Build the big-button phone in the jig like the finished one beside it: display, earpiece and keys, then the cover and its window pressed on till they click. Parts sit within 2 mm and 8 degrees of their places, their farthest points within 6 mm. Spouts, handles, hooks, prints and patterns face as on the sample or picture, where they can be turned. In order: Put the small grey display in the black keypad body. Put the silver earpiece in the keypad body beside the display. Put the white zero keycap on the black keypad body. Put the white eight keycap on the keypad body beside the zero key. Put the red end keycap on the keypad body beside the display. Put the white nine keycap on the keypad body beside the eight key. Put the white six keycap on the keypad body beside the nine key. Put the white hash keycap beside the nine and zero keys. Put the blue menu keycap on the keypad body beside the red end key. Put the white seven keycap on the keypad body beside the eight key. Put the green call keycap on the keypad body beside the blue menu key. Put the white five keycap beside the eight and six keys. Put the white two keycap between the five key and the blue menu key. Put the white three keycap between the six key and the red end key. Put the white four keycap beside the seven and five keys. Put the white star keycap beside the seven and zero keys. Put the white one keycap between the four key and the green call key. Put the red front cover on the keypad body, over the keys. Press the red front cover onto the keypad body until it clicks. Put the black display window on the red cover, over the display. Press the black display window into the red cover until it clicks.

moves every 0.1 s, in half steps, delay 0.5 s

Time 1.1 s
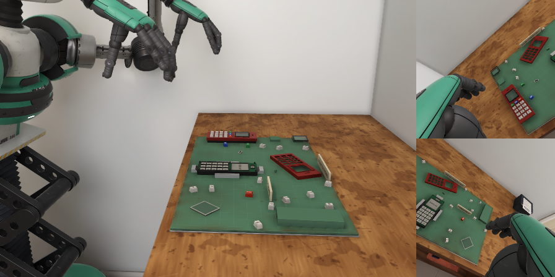C518 R471525435501600500599499487096t515488623i521606624m504606625r487607622l472604602e373487395 L493525533500600499401500513096t515512623i521394624m504394625r487393622l472396602e450534596

hold
B501497500
B505489502
B510478503
B515467505
B519457506
B523449507
B525443508
B527440509
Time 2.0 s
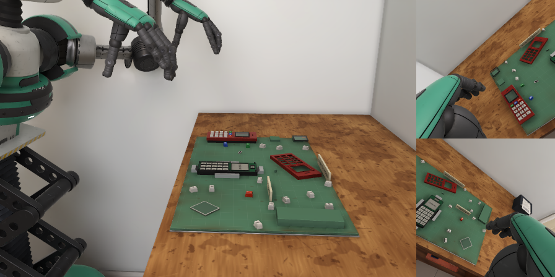C518 R473525430501600500599499488096t515488623i521606624m504606625r487607622l472604602e375487390 L494525529500600499401500513096t515512623i521394624m504394625r487393622l472396602e451534592

B528439509
B528439509
B527441509
B524446508
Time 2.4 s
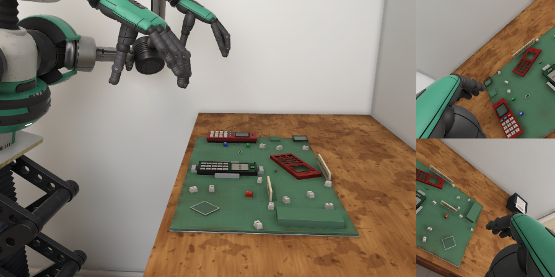C518 R482525409501600500599499490096t515488623i521606624m504606625r487607622l472604602e383487370 L501525508500600499401500511096t515512623i521394624m504394625r487393622l472396602e456534572

B521453506
B517461505
B513471505
B508482503
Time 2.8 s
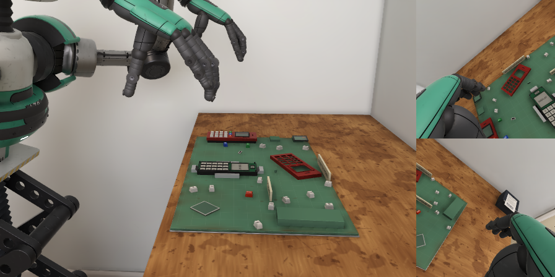C518 R491526388501600500600499492096t515488623i521606624m504606625r487607622l472604602e395487344 L509525488500600499400500508096t515512623i521394624m504394625r487393622l472396602e462534548

hold
hold
hold
hold
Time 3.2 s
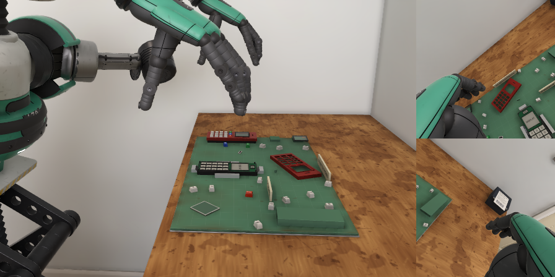C518 R499526372501600501600499494096t515488623i521606624m504606625r487607622l472604602e403487327 L514525472500600500400500507096t515512623i521394624m504394625r487393622l472396602e467534532

hold
hold
hold
R499498502
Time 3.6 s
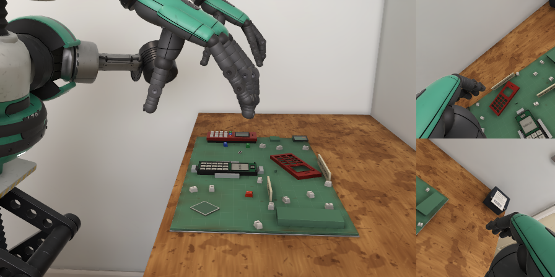C518 R499525372501600500600499494096t515488623i521606624m504606625r487607622l472604602e404487325 L514525472500600499400500506096t515512623i521394624m504394625r487393622l472396602e467534531

hold
hold
hold
Lm500502500
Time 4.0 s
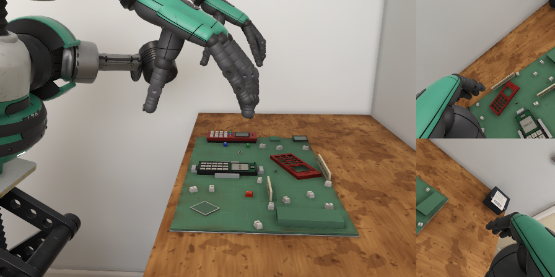C518 R499526371501600500600499494096t515488623i521606624m504606625r487607622l472604602e404487325 L515525471500600499400500506096t515512623i521394624m504394625r487393622l472396602e467534531

Li498500500m500519499r500511501l500502501
Li496500500m500544485r500542494l502524507
Li495500500m502555462r502563467l506554496
Lm502540457r503550448l507560468
Li498500500m502516470l504536454
Lm501504487l502510464
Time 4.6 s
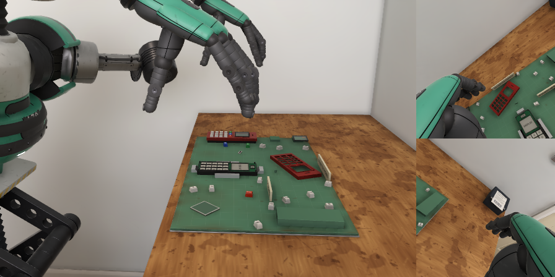C518 R499526372501600500600499494096t515488623i521606624m504606625r487607622l472604602e404487325 L515525471500600499400500506096t515512623i521394624m504396625r487394622l472396602e467534531

Lm500501494l500500487
Li500501500m500500496r500499495l500500495
L499502497500502500500t500494501i500506501m500500497
L498508492500504500500t500489501i500511501e497498505
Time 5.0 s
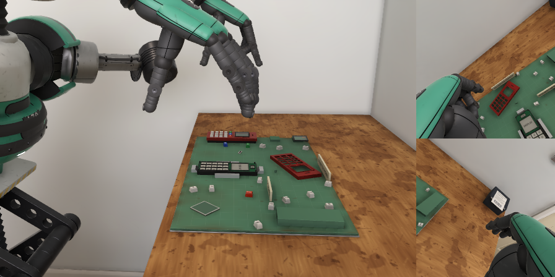C518 R499526372501600500600499494096t515488623i521606624m504606625r487607622l472604602e404487325 L515525471500600499400500506071t515512623i516396624m506456582r490461574l479462576e467534531

L493518484500506500500t500488501i500514498e494496513
L490528478500510500500t500489499i500514492e492496516
L490540470500514500500t500489493i500514484e490496520
L490546463500516500500t500487485i500510486e487492520
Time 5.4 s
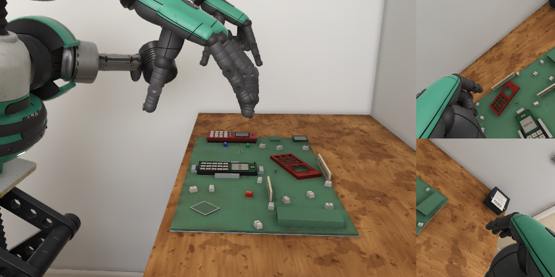C518 R499525372501600500600499494096t515488623i521606624m504606625r487607622l472604602e404487325 L515525471500600499400500506071t515512623i515396624m506456575r490460568l478461561e467534531

L487556457500518500500t500490484i500503492e492502514
L483564447498522499500t500497491i501502497e496518502
L483572444499524502500t499500499i500500499
L483572440500526500500t500494500i501507498m500500498r500500498l501499499
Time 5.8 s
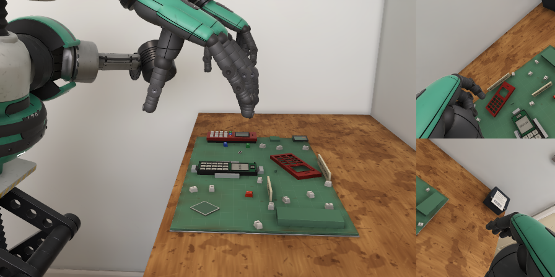C518 R499526372501600500600499494096t515488623i521606624m504606625r487607622l472604602e404487325 L513531466500600500401500514042t515494623i516418616m506457574r490460566l478461560e466533534

L481576439498528499500t501497498i500501500m500499500r499500500l501500500
L481578436498528499500t501494498i501505499m500500499r500500499l500500499
L481576436498528499500t500501498i499497501m500500501r500500501l500500501
L481576436500526500500e501548472
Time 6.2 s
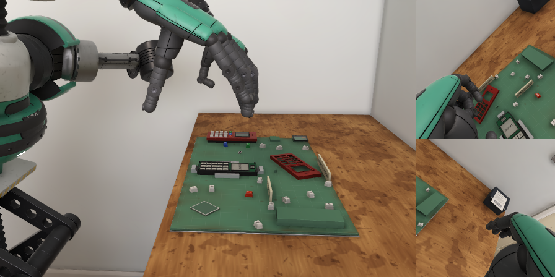C518 R499525372501600500600499494096t515488623i521606624m504606625r487607622l472604602e404487325 L511544456500600500404500528031t515486609i516423608m506457574r490460566l478461560e465536535

L482574442499526502500
L483570444497524501500i500499500
L485564448498522499500
L485558453498520499500l500500499
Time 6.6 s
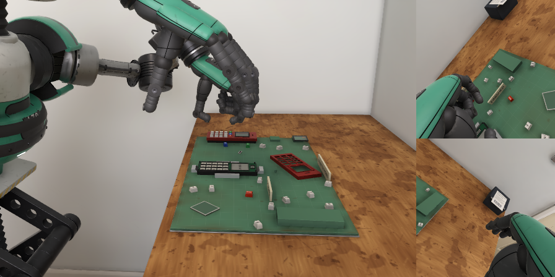C518 R499525372501600500600499494096t515488623i521606624m504606625r487607622l472604602e404487325 L507560443500600500412500547024t516481607i517426607m506456574r490460565l479461559e465545531

L488550459500518500500
L491542466500514500500
L493532474500512500500
L494520482498508499500
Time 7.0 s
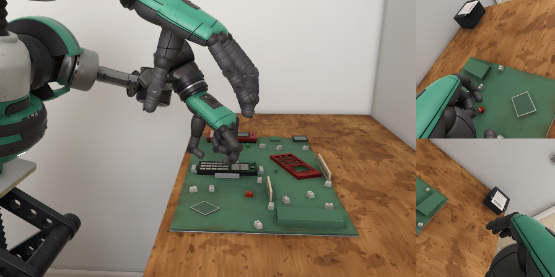C518 R499525372501600500600499494096t515488623i521606624m504606625r487607622l472604602e404487325 L504575431500600500421500561028t516483606i516423608m506456574r490460566l479461560e465553525

L496510491
hold
hold
hold
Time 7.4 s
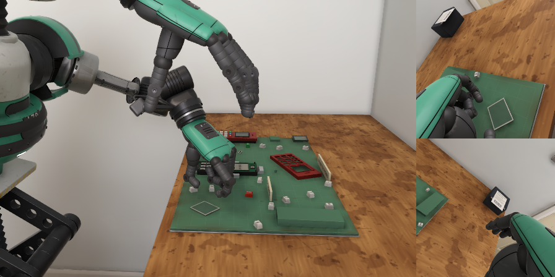C518 R499526371501600500600499494096t515488623i521606624m504606625r487607622l472604602e404487325 L502584424499600500428500569028t516483606i516423608m506456574r490460566l478461559e465557521

hold
L499506502500502500500
L500512504
L500514504
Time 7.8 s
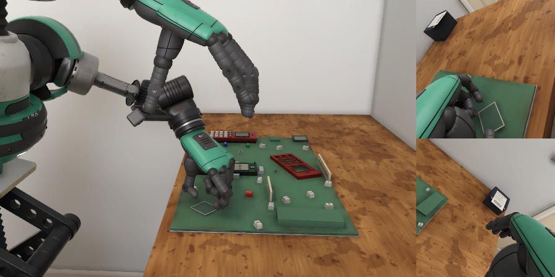C518 R499525372501600500600499494096t515488623i521606624m504606625r487607622l472604602e404487325 L501586422500600499429500571028t516483606i516423608m506456574r490460566l478461559e465558520

L499512502502500501500
L500508500
L500504500t500497500i500503500
L500502500t501495500i501505500
Li501505500
Lt501497500i501505500
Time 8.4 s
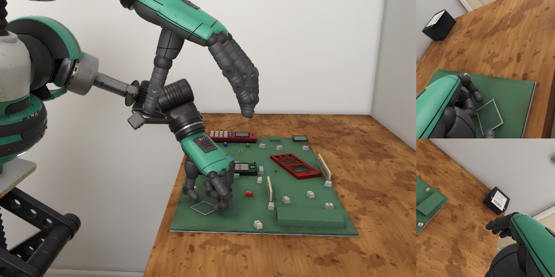C518 R499526372501600500600499494096t515488623i521606624m504606625r487607622l472604602e404487325 L501588423500600500430500571028t516483606i516423608m506456574r490460566l478461559e464559521

Lt500502500i500501500
Lt500499499i500503499m500500498r500500498l500500499
Lt500498499i500503499m500500497r500500497l501500497
L500494500t500496499i500504499m500500497r500500497
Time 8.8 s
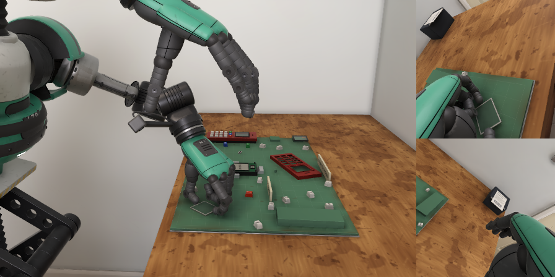C518 R499525372501600500600499494096t515488623i521606624m504606625r487607622l472604602e404487325 L502589423499600500430500572023t516479606i517426608m506456574r490460566l478461559e464559521

L499486502i501505499m500500497r500500497l501499497
L504476509500506500500m500500497r500500497
L510472522500512500500m500500497r500500497l500500498
L518476539500520500500m500500497r500500497l500500498
L523482554500528500500e485476550
L531490571500538500500m500500497r500499498l500499498
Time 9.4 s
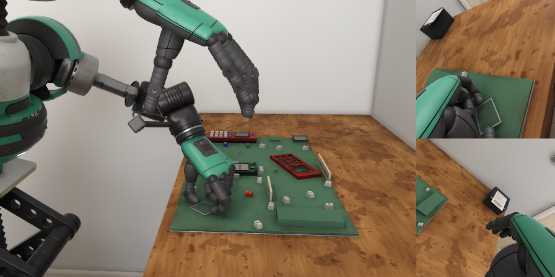C518 R499526372501600500600499494096t515488623i521606624m504606625r487607622l472604602e404487325 L501589423499600500430499572023t516480607i517428608m506456571r490460563l479461557e464559521

L535496583500542500500
L538500590500546500500
L539500593500548500500m500499499r500499499
L539500593500548500500
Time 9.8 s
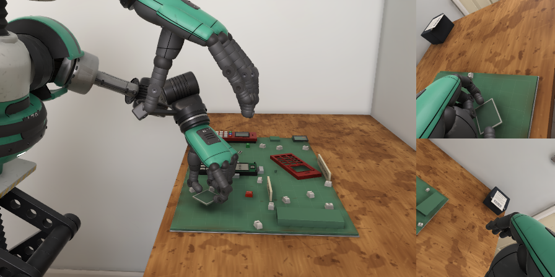C518 R499525371501600500600499494096t515488623i521606624m504606625r487607622l472604602e404487325 L504583430500600500440500580023t516480607i517428608m506456567r490460559l479460554e463555527

L538500587500546500500
L532502577500540500500
L528506565500534500500
L521508546500526500500
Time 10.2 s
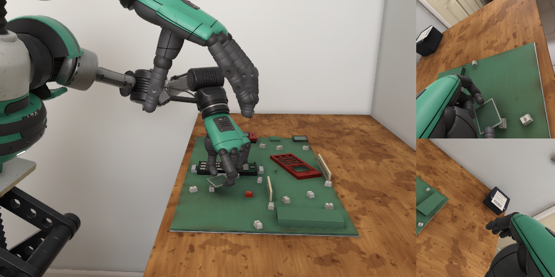C518 R499526372501600500600499494096t515488623i521606624m504606625r487607622l472604602e404486325 L512583449500600500469500595023t516480607i517428608m506456565r490459558l478459552e458552538

L513506529500518500500
L505502515502510501500
hold
hold
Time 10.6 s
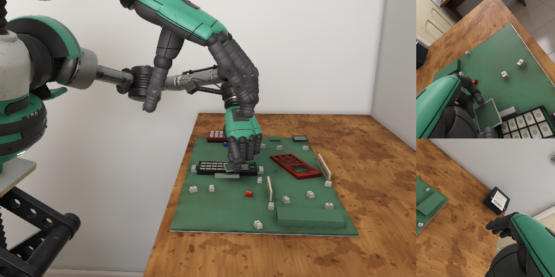C518 R499525372501600500600499494096t515488623i521606624m504606625r487607622l472604602e404486325 L519583465500600499497501600023t516480607i517428608m506455564r490458558l478459552e457550540

hold
L503502499500498507500
L506504499500498514500
L506506499500498512500
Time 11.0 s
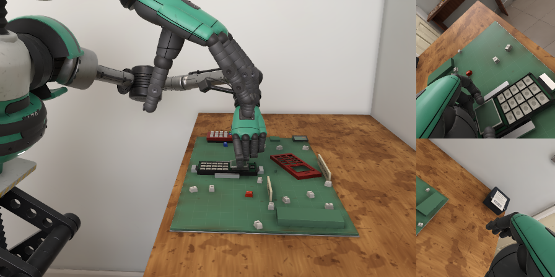C518 R499525372501600500600499494096t515488623i521606624m504606625r487607622l472604602e404486325 L521584469500600499506501600023t516480607i517428608m506455564r490458558l478459552e458550539

L503506499500498507500
hold
L500502500500500500500
hold
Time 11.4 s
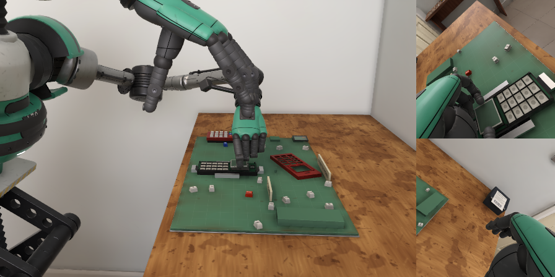C518 R499525372501600500600499494096t515488623i521606624m504606625r487607622l472604602e404486325 L521585469495600499505501600023t516480607i517428608m506455564r490458558l478459552e459550537

Lt500497499i500504499
Lt500499500i500501500
Lt500501500i500499500
Lt500502500i500498500
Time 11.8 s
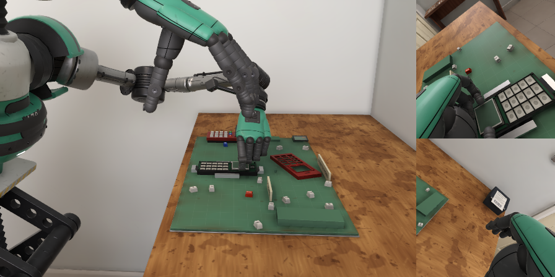C518 R499525372501600500600499494096t515488623i521606624m504606625r487607622l472604602e404486325 L521585469492600499504501600023t516480607i517428608m506455564r490458558l478459552e460551536

Lt500503500i500497500
Li500497500m500501504r500501502l500501502
Lm500501507r500503503
Lm500501507r500501506l500501505
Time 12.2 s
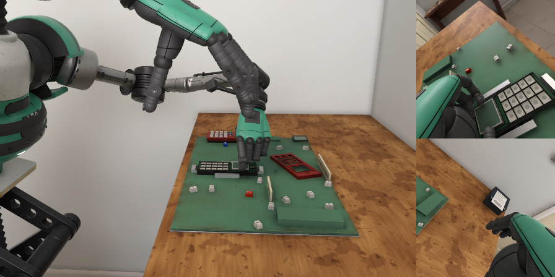C518 R499525372501600500600499494096t515488623i521606624m504606625r487607622l472604602e404486325 L521586469492600499504501600023t516480607i517428608m506455564r490458558l478459552e460551536

Lm500500505
L499496502m500500503r500500503l501501504
L499492502m500500502r500500502
Lr500500502
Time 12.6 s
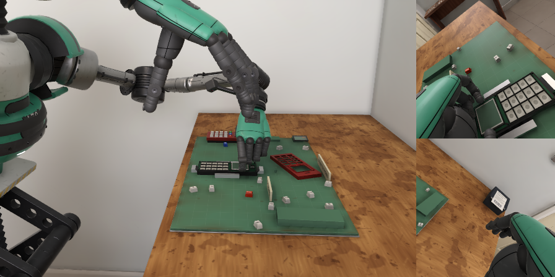C518 R499525372501600500600499494096t515488623i521606624m504606625r487607622l472604602e404486325 L521586469492600499504501600027t516483607i517424608m506456570r491461560l478460554e460551536

Ll500500501
hold
hold
L500492500
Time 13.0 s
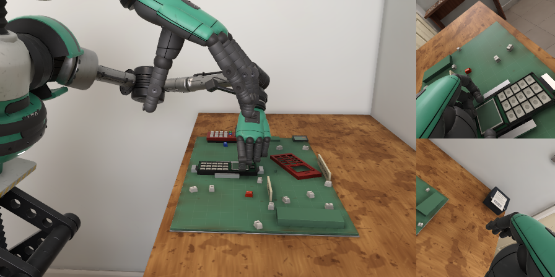C518 R499526372501600500600499494096t515488623i521606624m504606625r487607622l472604602e404486325 L521585469492600499504501600027t516483607i517424608m506457573r491460564l479461559e460550536

L500484500
L500478507500490500500
L499480516500480500500t500496500i500503500
L501488529499466497500t501491500i501509500
L502496539500452496500t501488500i501512500e459490555
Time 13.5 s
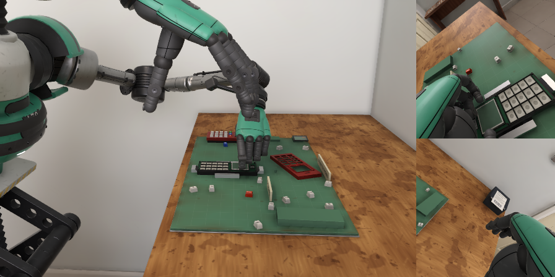C518 R499526372501600500600499494096t515488623i521606624m504606625r487607622l472604602e404486325 L521584469492600499504501600027t516483607i517424608m506457574r491460566l479461559e460550536

L503500549500440496500i501511500e448486564
L504500554500432496500i500505500
L503500559502424497500t500497500i500503500
L504498561503422495500t499505499i500503499
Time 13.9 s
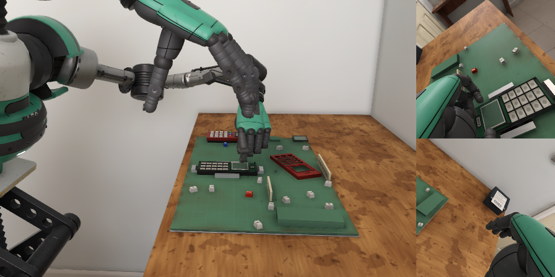C518 R499526371501600500600499494096t515488623i521606624m504606625r487607622l472604602e404486325 L522581472493600498491501600022t517479607i517428608m506457574r491460566l479461559e457549540

L502504560503422495500t500502498i501505498m500500497r500499498l500499498
L503510556504426498500t500498500i500500499m500500501r499500500l500499500
L504518550503434499500t501497500i500499500m500500501l500500501
L504522543503444499500t501498501
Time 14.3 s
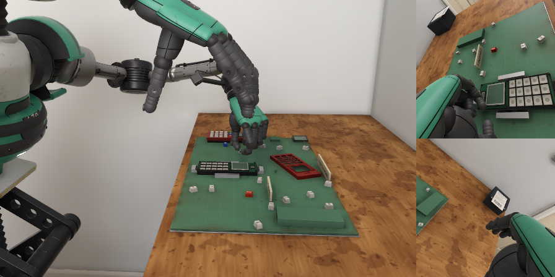C518 R499525372501600500600499494096t515488623i521606624m504606625r487607622l472604602e404487325 L523581485497600497440501580007t517469607i518438608m506457574r491460566l479461559e445546553

L502520534503458499500t500500499i500502500l501500500
L502514523503472499500t500498500i500500501
L500508512501484498500
Li500499500
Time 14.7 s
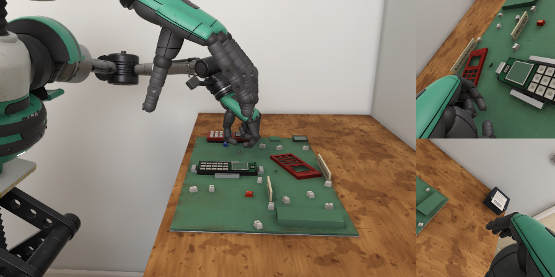C518 R499525372501600500600499494096t515488623i521606624m504606625r487607622l472604602e404487325 L523583496500600499409501541007t517469606i518439607m506457574r490460566l478461560e436542560

L500500500500500500500
hold
hold
L500502500
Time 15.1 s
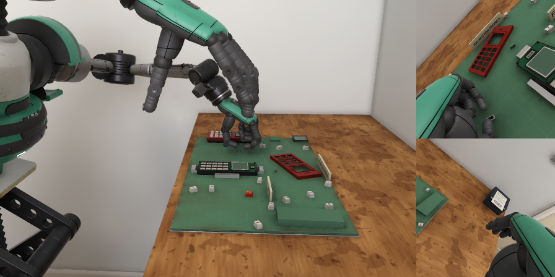C518 R499525372501600500600499494096t515488623i521606624m504606625r487607622l472604602e404487325 L524586500501600500403501524005t518468606i518439608m506457574r490460566l479461559e434542561

L501508503
L501510503501500503500
L499510502
L500506500
